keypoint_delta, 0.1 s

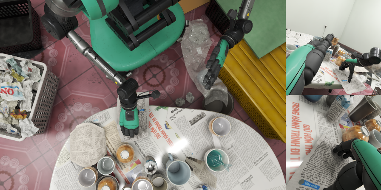R -32 962 27, 0 100 -2, 3 -2 -100, 93, tips 15 -7 124, 21 101 125, 4 101 125, -12 101 122, -28 101 104. L 199 806 238, -90 38 -23, -9 36 93, 28, tips 56 -104 74, 26 -141 100, 5 -153 102, -17 -145 97, -39 -122 87. Camera 1375, 0 99 15, 100 0 0

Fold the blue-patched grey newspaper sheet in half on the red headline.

R515502502489502492515500503t503502501i500499500m500500500r500500500l500501500 L486510485518529497510528507t496499500i501498497m500500500l499499498
